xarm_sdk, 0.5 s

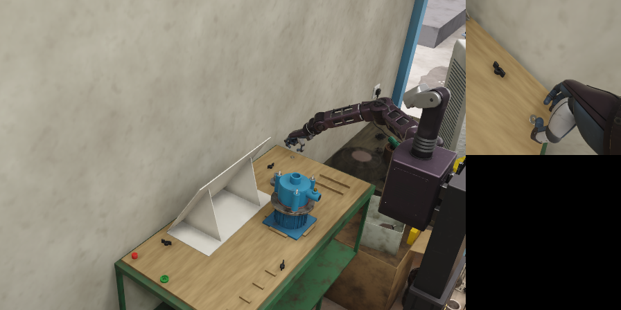R 638 -316 61, 3 0 -100, 100 4 3, 17, tips 14 19 91, 14 60 92, 5 37 62, -8 34 55, -18 33 50. Base. Camera -232 1379 1238, 48 -69 -54, -80 -60 5
arm.set_servo_cartesian([637.5, -315.5, 60.6, 178.4, 0.0, 92.4])
arm.set_gripper_position(178)
arm.move_thumb(13.6, 18.7, 90.8)
arm.move_index(13.8, 59.6, 92.0)
arm.move_middle(5.3, 36.8, 62.1)
arm.move_ring(-8.0, 34.0, 55.5)
arm.move_little(-17.9, 33.0, 50.0)
base.move(0.0, 0.0, 0.0)

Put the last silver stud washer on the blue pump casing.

arm.set_servo_cartesian([642.2, -325.2, 53.0, 178.5, -0.1, 89.7])
arm.set_gripper_position(181)
arm.move_thumb(14.0, 18.9, 90.8)
arm.move_index(13.7, 59.6, 92.0)
arm.move_middle(5.3, 36.8, 61.9)
arm.move_ring(-8.0, 34.0, 55.2)
arm.move_little(-18.0, 33.1, 49.7)
base.move(0.0, 0.1, 0.0)
